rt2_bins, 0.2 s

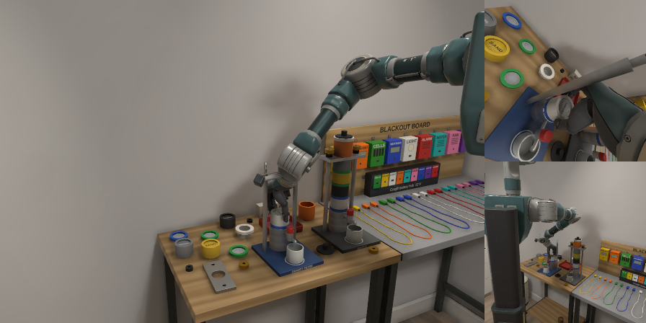R 545 -143 123, -10 -15 -98, 85 -53 -1, 49, tips 15 12 124, 23 76 125, 6 76 125, -10 43 56, -22 41 51. Base. Camera 93 777 595, 51 -81 -29, -85 -53 -1

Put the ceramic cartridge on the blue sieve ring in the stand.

0 128 128 129 128 128 128 119 128 120 129 129 133 129 128 133 129 128 128 128 128 128 128 128 128 128
